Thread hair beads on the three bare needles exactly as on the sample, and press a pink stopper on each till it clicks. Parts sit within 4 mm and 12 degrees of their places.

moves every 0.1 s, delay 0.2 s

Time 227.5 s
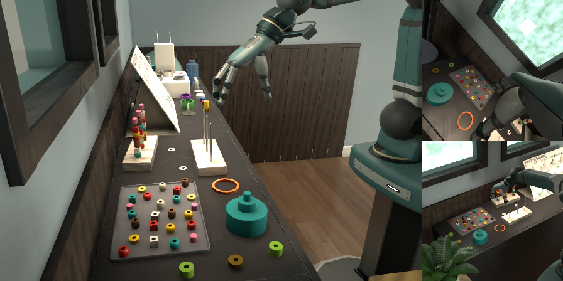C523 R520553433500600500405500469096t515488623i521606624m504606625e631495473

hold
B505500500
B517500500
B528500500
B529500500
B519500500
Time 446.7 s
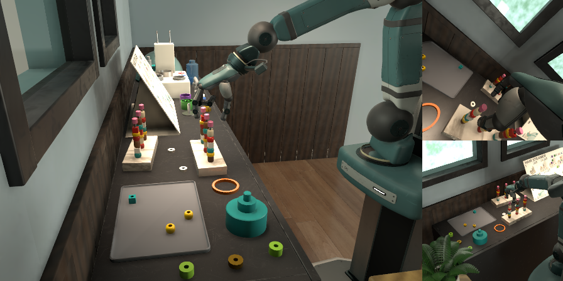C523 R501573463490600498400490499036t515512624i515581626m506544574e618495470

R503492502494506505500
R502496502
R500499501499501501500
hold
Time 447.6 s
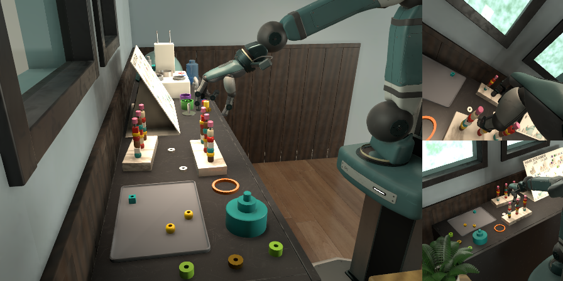C523 R502569464482598491402482510036t516512624i515582625m506544574e624495471

Rt533569460i509544476m499602521
Rt497566456i508524484m500589494
Rt485541470i505509492
Rt487517488i502505495m501511491
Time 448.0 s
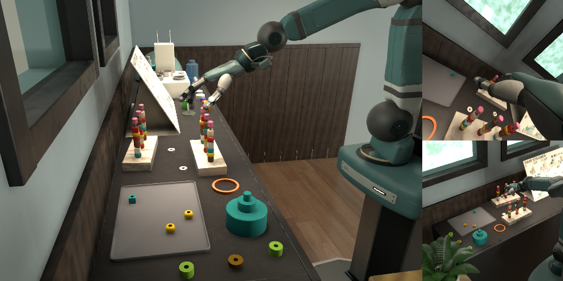C523 R502569464482598491402482510041t575573595i523634606m504623623e624495471

Rt499498503i496491508m500492505
Rt496485511i491461525m499452518
Rt487471513i491428526m500411498
Rt474460506i496424513m502415464
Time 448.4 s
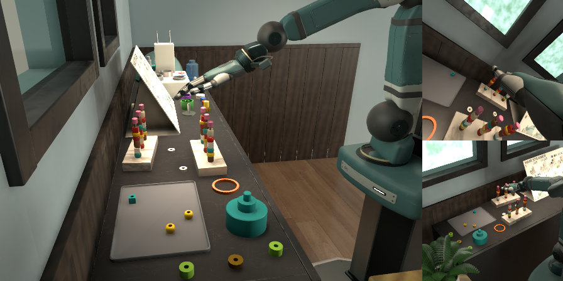C523 R502569464482598491402482510024t561599578i524634607m504640613e624495471

Rt469459494i499452501m503450451
Rt476471492i500482497m502485468
Rt488486495i500495499
Rt495496498i500496499m500499496
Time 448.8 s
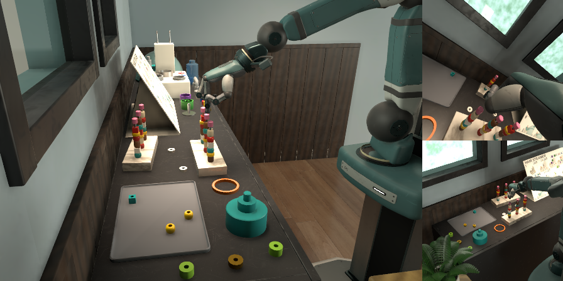C523 R502569464482598491402482510000t531555585i517554626m506545581e624495471

R500501500t498498499i500496499
R500504500
R500507500i500497499
R500508500t499499500
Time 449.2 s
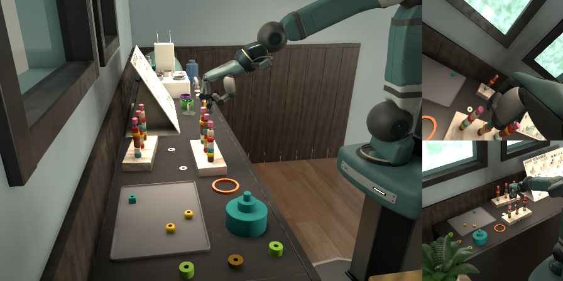C523 R502569463482598491402482510000t523546581i517550625m506544575e624495471

R499508501
R500509501
R500509500
R501509500
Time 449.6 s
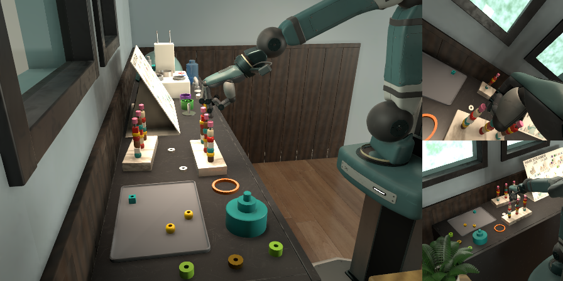C523 R502573464482598491402483510000t521545581i517548625m506544575e622495471

R501510500
R501513500
R501514500i500499500
R501515500
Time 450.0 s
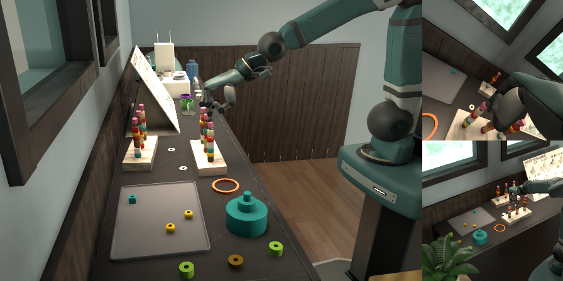C523 R502575464480598491402481510000t521544581i517548625m506544575e621495471

R501515500
hold
hold
R501518500i500501500
R501521500
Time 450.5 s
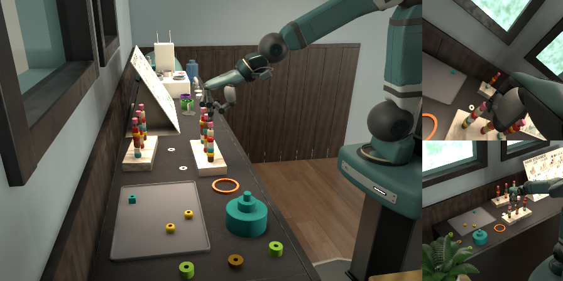C523 R502575464479597491402480510000t521544581i517548625m506544575e622495471

Ri500502501
hold
hold
Ri500501500
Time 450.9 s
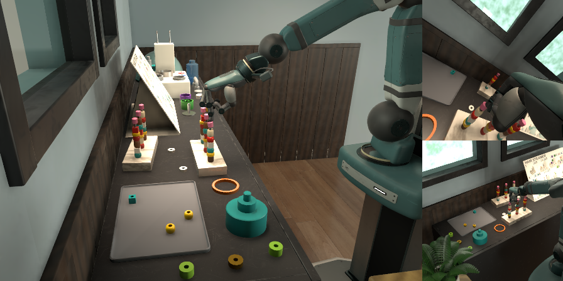C523 R502575464478597491403479510000t521544581i517548624m506544575e621495471

R501522500
R501524500
R502527499i500501500
hold
R502528499
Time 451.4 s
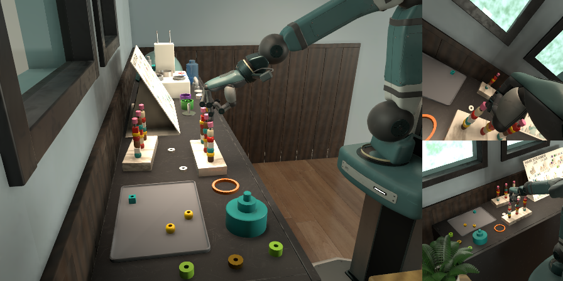C523 R502575464478597491403479510000t521544581i517547624m506544575e621495471

hold
hold
R501518499i499501500
R500508499
R499498500i499501500
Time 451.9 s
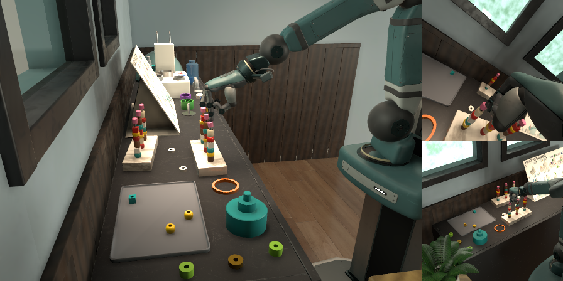C523 R502575464477597491403478510000t521544581i517547624m506544575e622495471

R499489499501499497500
R498486499503497494500i499502500
R497490498505494490500i500501500
R495494497506492488500
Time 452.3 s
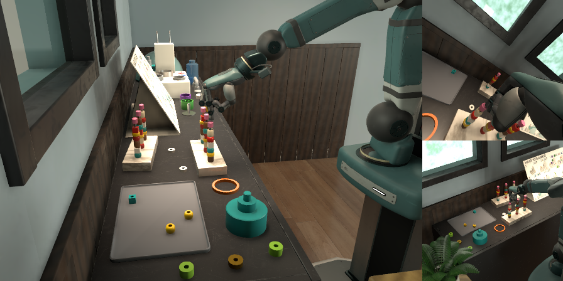C523 R502573463482598491402483509000t521544581i517546624m506544575e622495471

R496494497506492489500i500501500
R498496498504495494500i500501500
R499499499501498498500
R500500500i500501500
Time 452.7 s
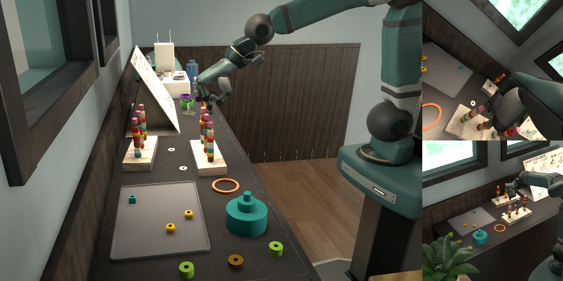C523 R501569463498600499400498498000t521544581i518546624m506544575e616495470

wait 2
Ri500501500
Rt500501502i499504501
Rt499499515i497518504
Rt497483537i497540505
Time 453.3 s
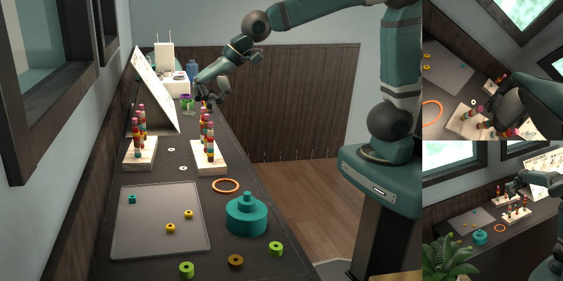C523 R501569463500600500400500496000t521544581i518545623m506544575e615495470

Rt495455541i497547502
Rt496449525i500544496
hold
Rt499482497
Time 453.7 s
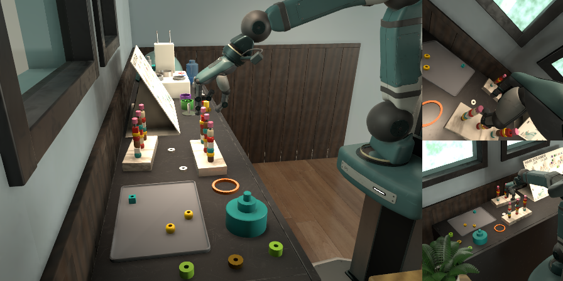C523 R501569463500600500400500497035t517516624i514586628m506544575e615495470

Rt499492498i500506498
hold
hold
hold
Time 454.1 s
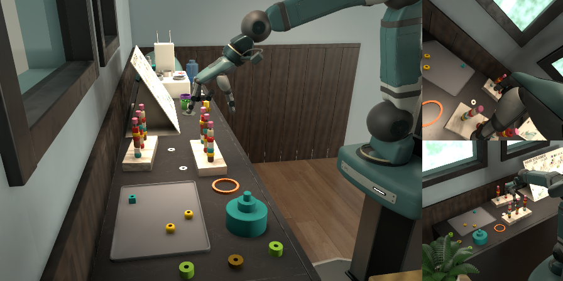C523 R501569463500600500400500497071t515488623i515604624m506544575e615495470

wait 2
Rt500513502i500492501
Rt500518502i500487501
Rt500516501i500489500
Rt500512500i500494499
Rt500512500i500492499
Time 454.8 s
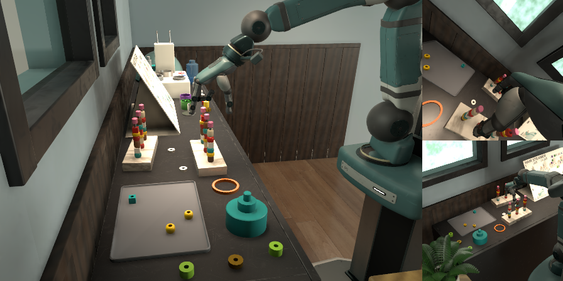C523 R501569463500600500400500496052t515501625i515592627m506544575e615495470

Rt500513500i500489500
Rt500512500i500489500
Rt500509500i500488500
Rt500508500i500488500
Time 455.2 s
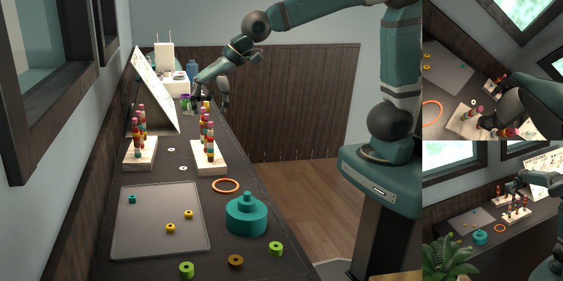C523 R501569463500600500400500496032t515516625i515581626m506544575e615495470

Rt500499500i500498500
Rt500504499i500494499m500500498
Rt500504500i500495500m500500499
Rt500503499i500496499
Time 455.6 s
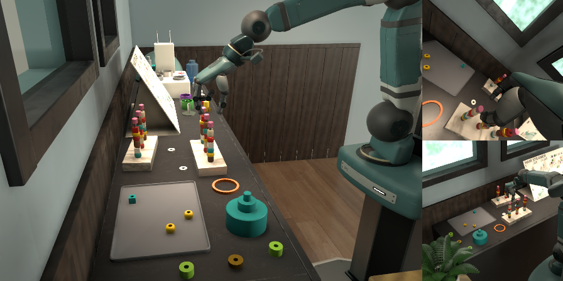C523 R501569463500600500400500496021t515522625i515572626m506544574e615495470

Rt501506499i501493499m500500499
R500501500t500501500i500498500m500500501
R500506500t500504499i500496499m500500499
R500511500t499498501i499502501m500500501
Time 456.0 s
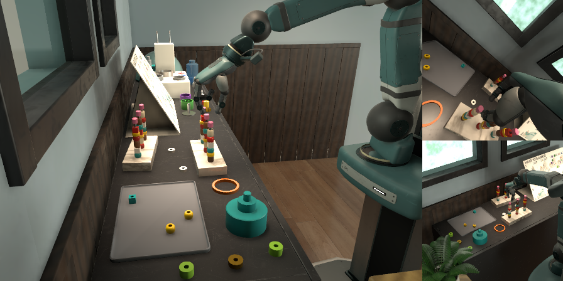C523 R501569463500600500400500496011t516528624i516564625m506543573e615495470

R500512500t499499501m500500501
R500512500t500498501
R500512500
R500510500
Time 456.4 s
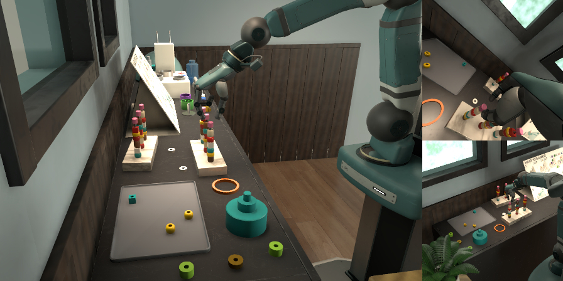C523 R501574463500600500400500496013t515527624i515566626m506543574e614495470

R500506501
hold
R500500500
Rt500506500i500493500
